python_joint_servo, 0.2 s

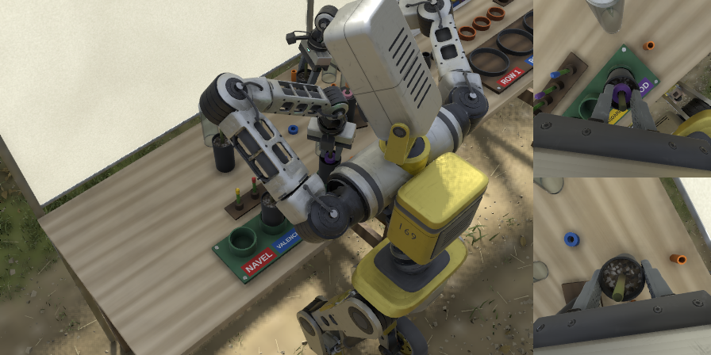R joints 102 41 -116 78 -65 61 -41, 549 -209 93, 10 28 -96, 94 -34 0, 57. L joints 122 8 -110 125 -76 55 50, 265 -33 135, 7 -13 -99, -87 -50 0, 27. Torso joints 417. Base. Camera -386 707 1261, 49 -39 -78, -65 -76 -3
right.servo_j([1.788, 0.713, -2.026, 1.360, -1.137, 1.071, -0.716])
right.gripper.move(0.057)
left.servo_j([2.138, 0.136, -1.915, 2.186, -1.331, 0.966, 0.868])
left.gripper.move(0.027)
torso.move(0.417)
base.move(0.000, 0.000, 0.000)

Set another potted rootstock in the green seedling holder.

right.servo_j([1.787, 0.713, -2.026, 1.361, -1.138, 1.069, -0.716])
right.gripper.move(0.054)
left.servo_j([2.142, 0.128, -1.915, 2.183, -1.329, 0.971, 0.872])
left.gripper.move(0.038)
